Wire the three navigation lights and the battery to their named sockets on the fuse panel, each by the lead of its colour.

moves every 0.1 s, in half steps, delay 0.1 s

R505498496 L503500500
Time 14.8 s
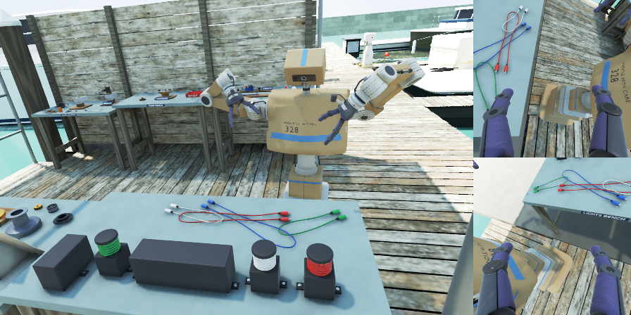C524 R505605596537573443407534484126t500426646i500574647e458590674 L582600520440573532510468594126t500575646i500426647e671557543

R504492498 L503496500
R504482498e497492498 L503484500e493484500
R504470498e497478498 L503470500e492468501
R505458496e498466499 L503460500e490456503
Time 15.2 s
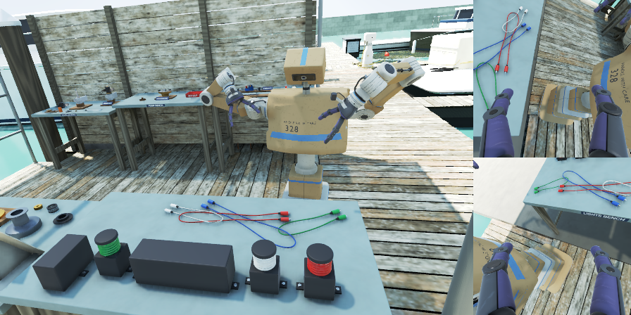C524 R505602596537573443407534484126t500426646i500574647e459587674 L582597520440573531510468594126t500575646i500426647e671554543

R505446496e505452506 L503450500e489452505
R505442496e506448509 L501446498e489452505
R504450498e500460503 L501454498e490456503
R502458497e497468498 L501460498e493458500
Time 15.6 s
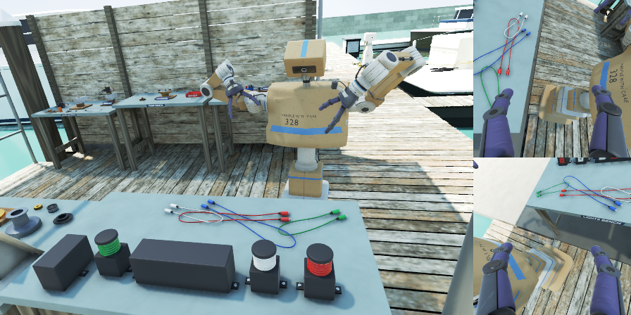C524 R506591596537573443407534484126t500426646i500574647e461576676 L582586521440573531510468594126t500575646i500426647e671544544

R504460495e495468496 L502462497e493458500
R504458495e497466498 L502460497e493456500
R505452496e498462499 L504456498e492454501
R504454498e497464498 L503458500e492456501
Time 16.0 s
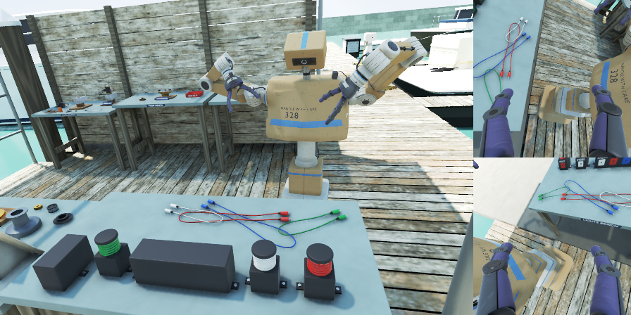C524 R505583596537573443407534484126t500426646i500574647e461566677 L582578520440573532510468594126t500575646i500426647e671535544

R504456498e498464499 L503458500e492456501
R504458495e497468498 L501462498e493458500
R504456495e497464498 L502458497e492456501
R504458495e495468496 L502462497e493458500
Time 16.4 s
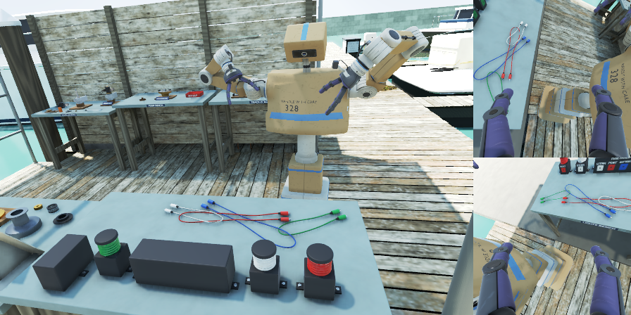C524 R505574596537573443407534484126t500426646i500574647e461557677 L582569520440573532510468594126t500575646i500426647e670526544

R505468496e490476493 L501470498e494460498
R505480496e488490489 L501484498e494470498
R504492495
hold
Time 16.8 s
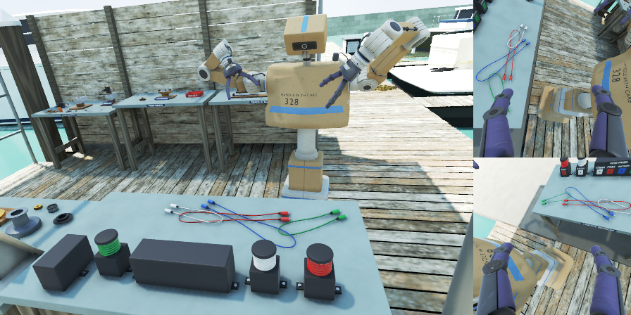C524 R505570596537573443407534484126t500426646i500574647e460553676 L582565520440573532510468594126t500575646i500426647e671521544

L504498498
hold
hold
B501498498
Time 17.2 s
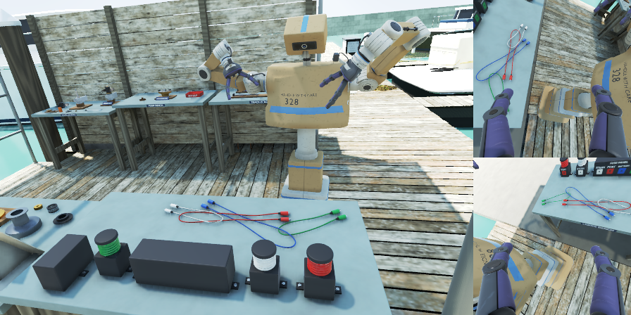C524 R505570596537573443407534484126t500426646i500574647e460553676 L582565520440573532510468594126t500575646i500426647e671521544

B505493493
B511485485
B517477476
B523469468
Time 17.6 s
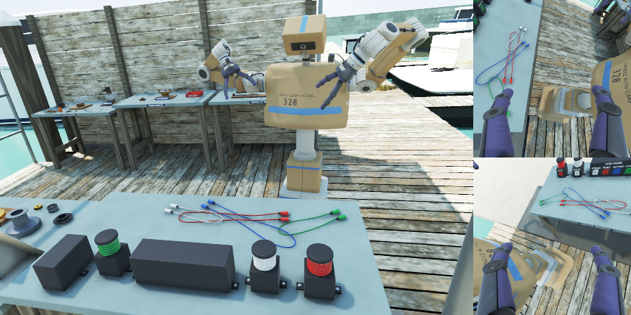C524 R499569597534573441407533488126t500426646i500574647e455554679 L572565518441573534514468594126t500575646i500426647e659520539

B527462462
B531456455
B535450449
B537447447
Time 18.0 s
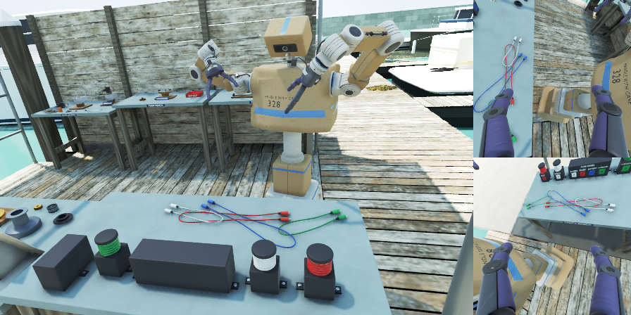C524 R474569603526573437406534500126t500426646i500574647e442554691 L536565516446573541526468591126t500575646i500426647e626520525

B539444445
L502496504 B540442442
B539443442
B539443443
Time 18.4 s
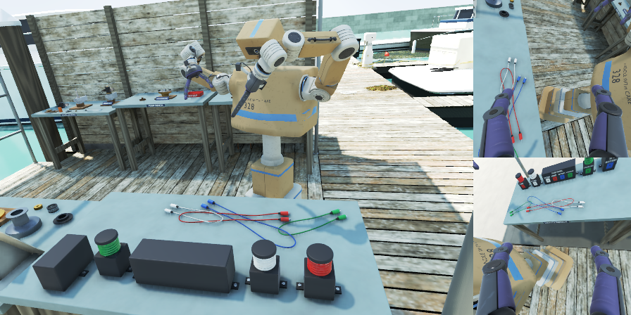C524 R443570616516573434407534516126t500426646i500574647e426554708 L490565520454573550541468585126t500575646i500426647e582520514

B538445444
B535450449
B532454453
B528460460
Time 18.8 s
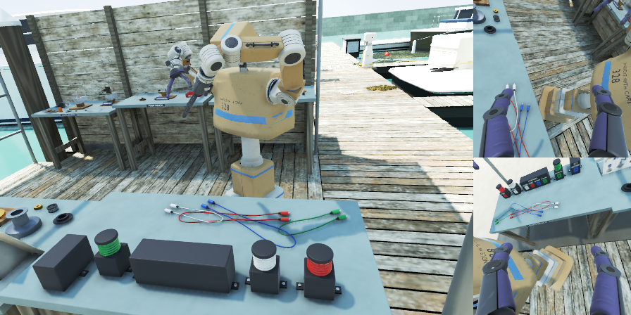C524 R417570633505573432411534530126t500426646i500574647e415554726 L449565530462573556553468578126t500575646i500426647e539520510

B524467466
B519474473
B513483482
B507490490
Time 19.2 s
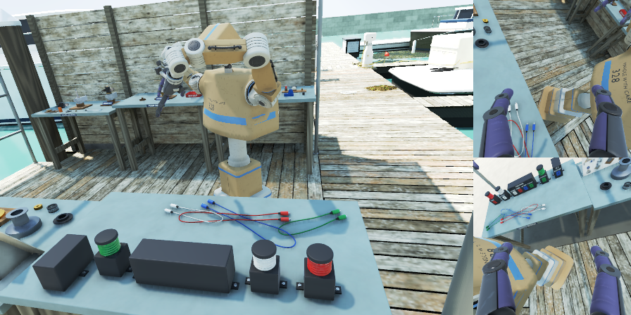C524 R405570643500573432413534537126t500426646i500574647e411554736 L428565538467573559560468573126t500575646i500426647e516520511

hold
hold
hold
hold
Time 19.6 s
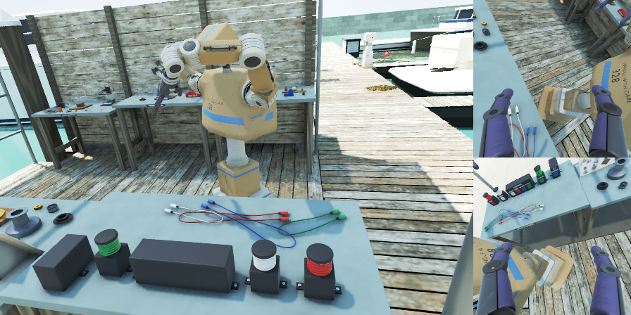C524 R405569644499573432414534537126t500426646i500574647e411554737 L428565539467573560560468573126t500575646i500426647e515520511

hold
hold
hold
hold
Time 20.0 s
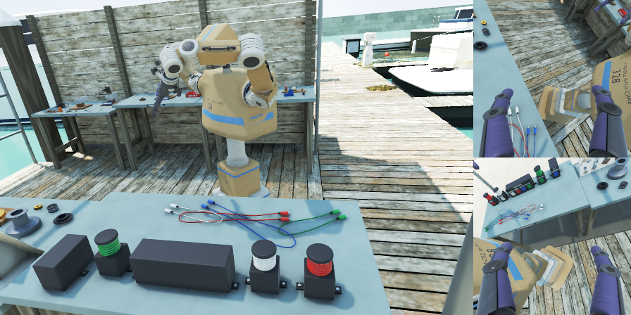C524 R405570644499573432414534537126t500426646i500574647e410554737 L427565539467573560560468573126t500575646i500426647e514520511

hold
hold
L497504500505494496500t500495500i500506500
L492510501510484490500t500488500i500512500
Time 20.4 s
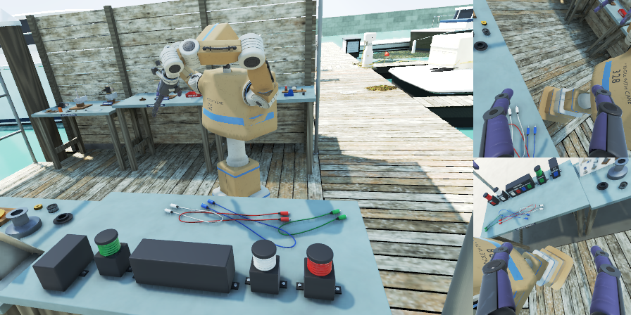C524 R405570644499573432414534537126t500426646i500574647e410554737 L427565539467573560559466574126t500573646i500427647e514521511

L485514504518472481500t500488500i500512500
L478516506527462473500t500490500i500511500
L470520511537450462500t500493500i500511500
L463520513544440456500t500495500i500511500
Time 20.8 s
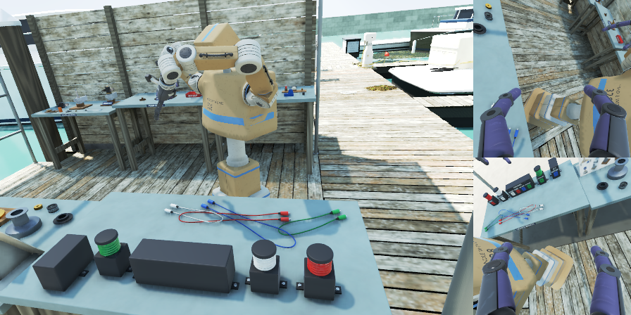C524 R405570644499573432414534537126t500426646i500574647e410554737 L421569541464568564528443577100t500559646i500443647e510527507

L463520510549436452500t500495500i500511500
L465520507552436449500t500494500i500511500
L469518502553438447500t500493500i500511500
L471518499553440447500t500492500i500511500
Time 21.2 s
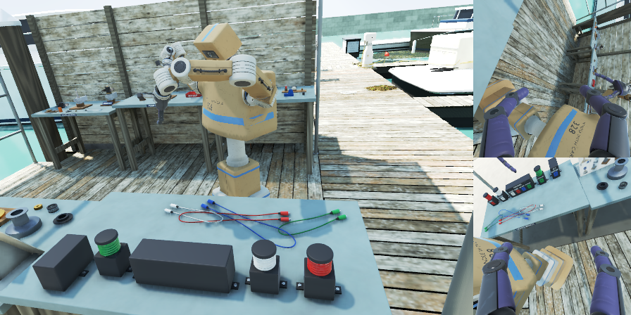C524 R405570644499573432414534537126t500426646i500574647e410554737 L413574542457558569471419550080t500552646i500456647e505537502

L474520496554440445500t500492500i500512500
L473522493555442444500t500492500i500512500
L477522488557444445500t500492500i500512500
L481522486556446447500t500493500i500513500
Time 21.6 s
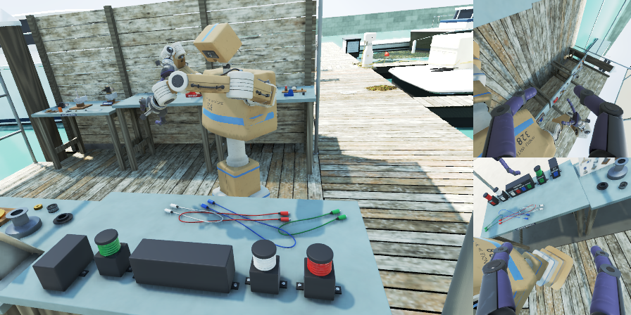C524 R405570644499573432414534537126t500426646i500574647e410554737 L406578541449549571428430497056t500542646i500469647e503549498

L484526481558446443500t500489500i500511500
L485528479557448445500t500488500i500506500
L487530473558448443500t500487500i500504500
L489532470561448443500t500490500
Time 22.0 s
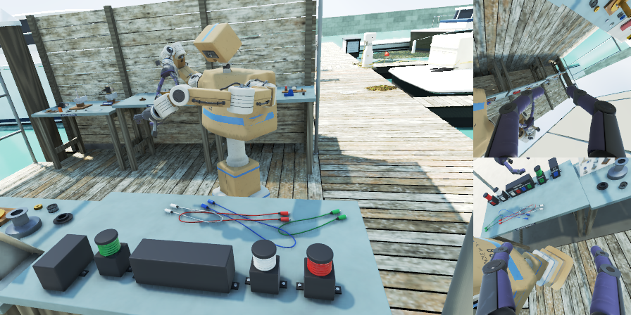C524 R405570644499573432414534537126t500426646i500574647e410554737 L402585536441542569420477445033t500528647i500479647e503560495

L492534470560450444500t500491497i500516495
L495540469561452443500t500495500i500501500
L500542466564452442500
L501546464565452444500i500493502
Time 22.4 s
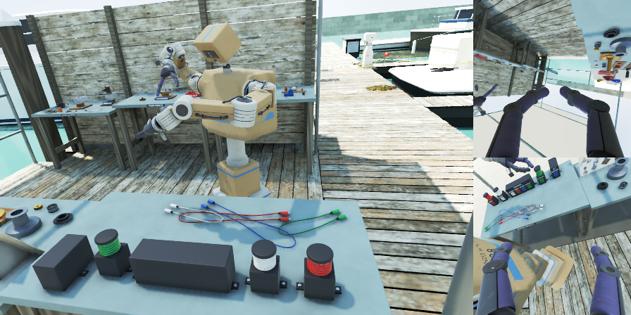C524 R405570644499573432414534537126t500426646i500574647e410554737 L400593529434539564447536423020t500520646i500484646e504570494

L505548462564452445500e515542496
L510550463561452446500e516534494
L514556461564452445500
L518558461564452445500
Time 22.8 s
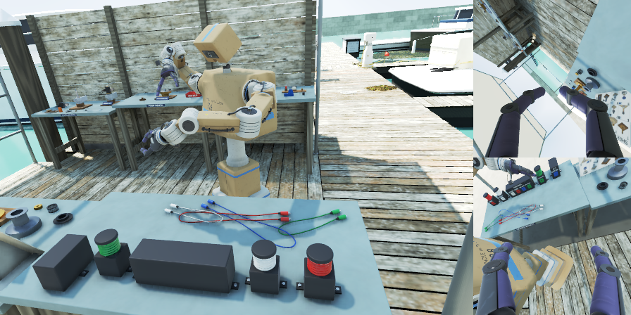C524 R405570644499573432414534537126t500426646i500574647e410554737 L401604521428538557497581442023t500520646i500481647e508579493

L521560461566452446500
L526564460566450446500
L530568462565450448500
L535568466563452450500
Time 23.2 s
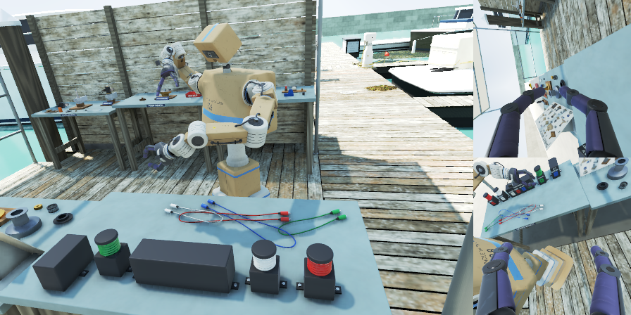C524 R405570644499573432414534537126t500426646i500574647e410554737 L406619512424542550545589493023t500520646i500481647e514588494

L540570465565450448500
L545574466565448448500
L547574470563448450500
L550576472565448451500
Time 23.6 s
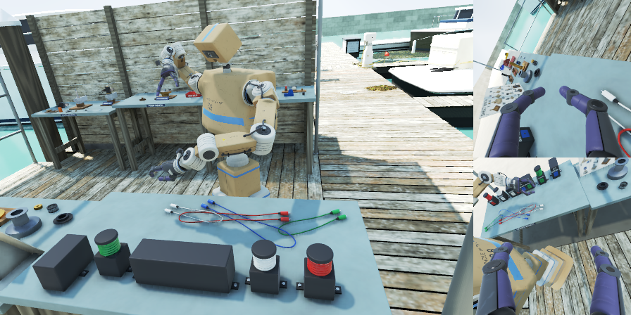C524 R405570644499573432414534537126t500426646i500574647e410554737 L415635505424549542565557550023t500520646i500481647e520596495

L552574476560450454500
L551570480552452459500
L539558486541462468500
L529548491530472475500e508510506
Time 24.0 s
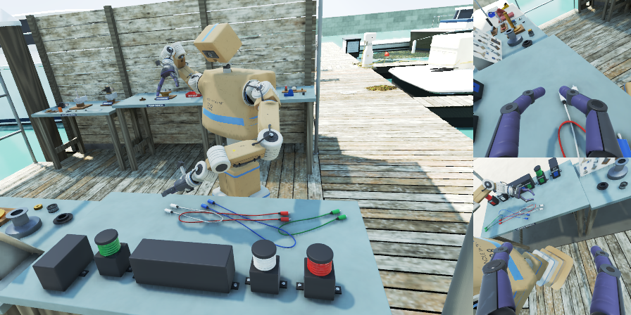C524 R405569644499573432414534537126t500426646i500574647e410554737 L424650500426556537552512584023t500520646i500481647e526602497

L515532496519484484500
L507516500510490493500
L502504504
hold
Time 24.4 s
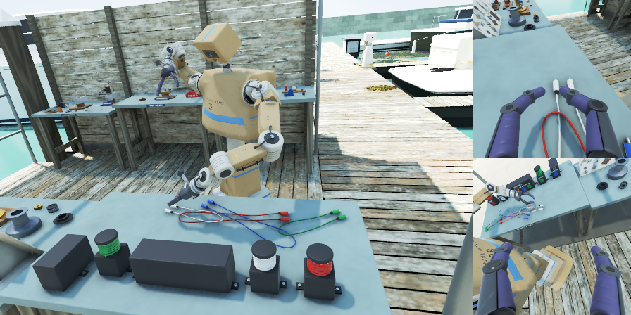C524 R405570644499573432414534537126t500426646i500574647e410554736 L426655499427558537545500589023t500520646i500481647e526603498

L502498501
hold
hold
L502498501501500498500
hold
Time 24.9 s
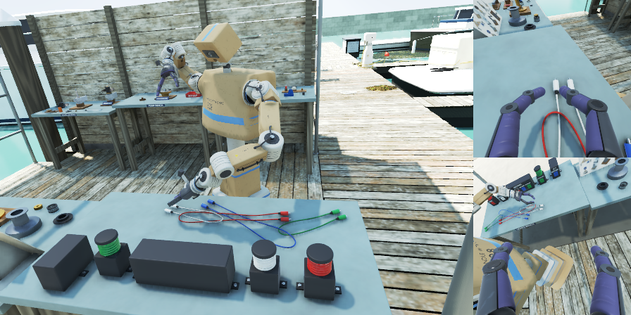C524 R405570644499573432414534537126t500426646i500574647e410554736 L426655499427558537545500589023t500520646i500481647e526603498

L502496501500500500500
L502498501
L498508506
L493520513
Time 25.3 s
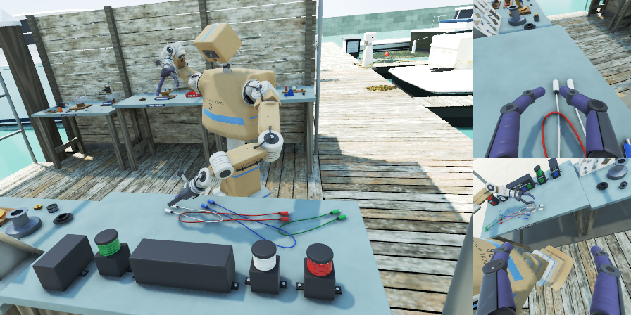C524 R405570644499573432414534537126t500426646i500574647e410554736 L426656500427558537545500589023t500520646i500481647e525604498

L489530515
L489538515
L492542514497498500500
L495542511
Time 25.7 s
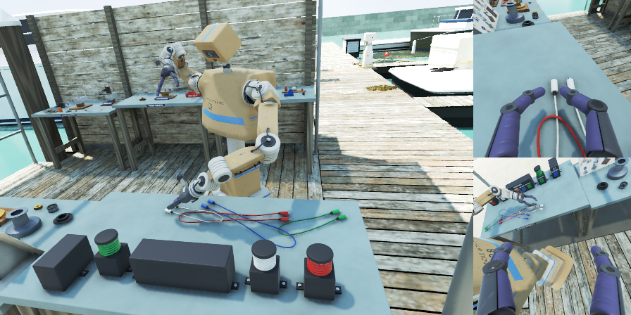C524 R405570644499573432414534537126t500426646i500574647e410554736 L424663502427558537545500589023t500520646i500481647e522607500

L498536506
L499526502
L502516501500500500500
L500506503
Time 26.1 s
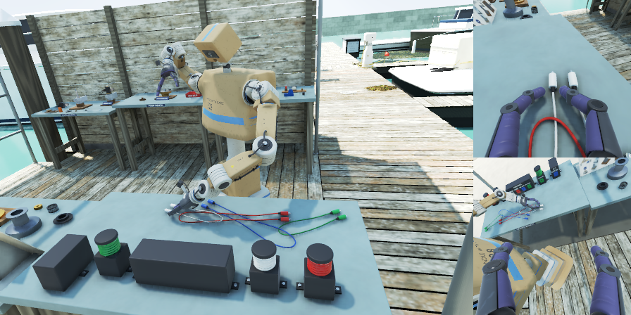C524 R405570644499573432414534537126t500426646i500574647e410554736 L423671503427558536545501590023t500520646i500481647e520610502

L498500503
L495498504
L491498506
L487496508
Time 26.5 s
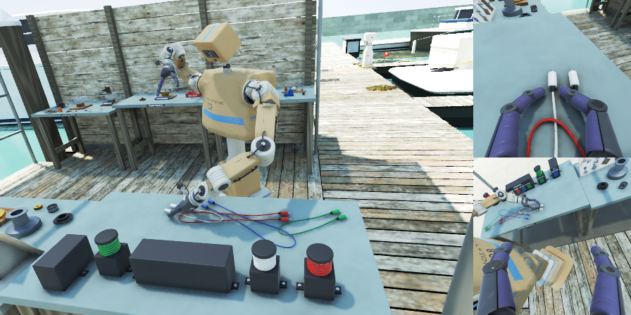C524 R405570644499573432414534537126t500426646i500574647e410554736 L422671504427558536545501589023t500520646i500481647e519610503

L490496507
L493498507
L498500503
L500502500
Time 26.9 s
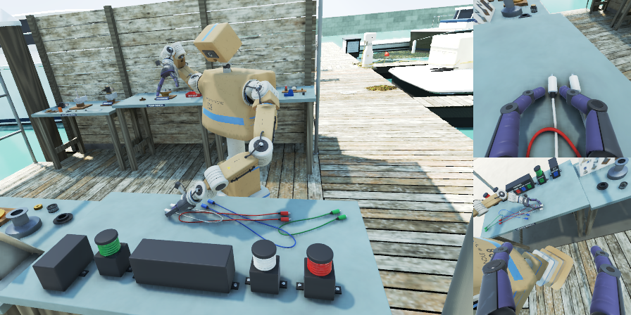C524 R405570644499573432414534537126t500426646i500574647e410554736 L419671505427558536545501589023t500520646i500481647e517610503

hold
hold
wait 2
Lt500494500i500505500
hold
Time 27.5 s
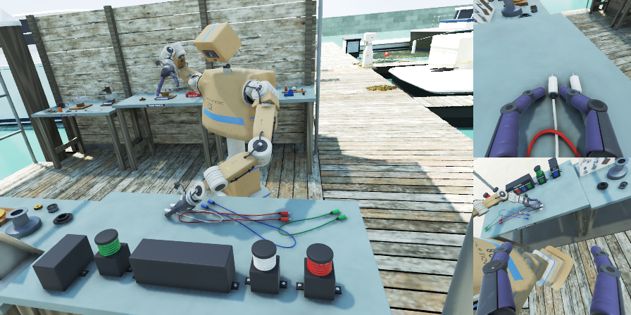C524 R405570644499573432414534537126t500426646i500574647e410554736 L419672505427558536545500589022t500519647i500482647e516611503

Lt500493500i500506500
Lt500493500i500506500
Lt500498499i500501499
Lt500485493i500521490
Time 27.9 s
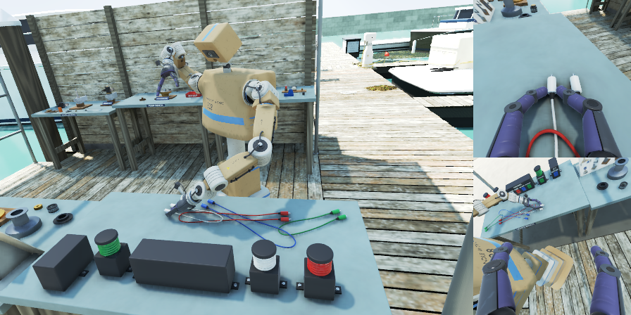C524 R405570644499573432414534537126t500426646i500574647e410554736 L419672505427558536545500589013t500514647i500485648e516610503

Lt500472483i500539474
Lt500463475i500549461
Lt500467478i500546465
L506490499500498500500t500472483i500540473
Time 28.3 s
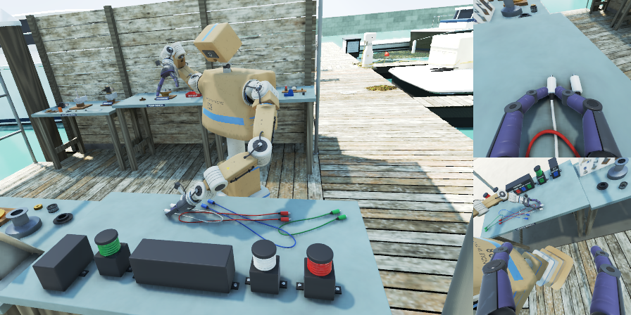C524 R405570644499573432414534537126t500426646i500574647e410554736 L419672505427558536545501589008t500512645i500487646e516611503

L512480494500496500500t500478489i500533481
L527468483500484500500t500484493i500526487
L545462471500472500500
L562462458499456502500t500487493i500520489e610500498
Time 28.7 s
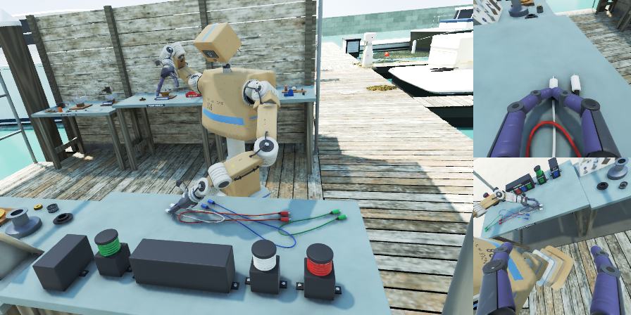C524 R405570644499573432414534537126t500426646i500574647e410554736 L424667501424559527534500594000t500506643i500495643e527611502

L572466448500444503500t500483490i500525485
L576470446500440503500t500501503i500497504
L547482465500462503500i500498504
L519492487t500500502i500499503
